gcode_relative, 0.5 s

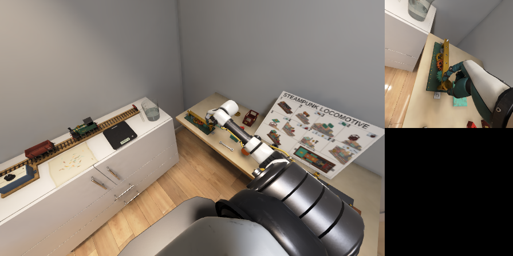R 464 -473 72, 0 0 -100, 98 -18 0, 2, tips 0 34 124, 29 57 124, 7 45 69, -10 42 62, -22 41 56. Base. Head -34 48. Camera 57 -50 677, 55 -38 -75, -57 -82 0

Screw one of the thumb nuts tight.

G91 G1 X-0.4 Y0.0 Z0.2 A0.0 B0.0 C0.0 S0.6
M100 (thumb) 8.2 0.9 -0.7
M100 (index) -4.8 -1.6 -1.3
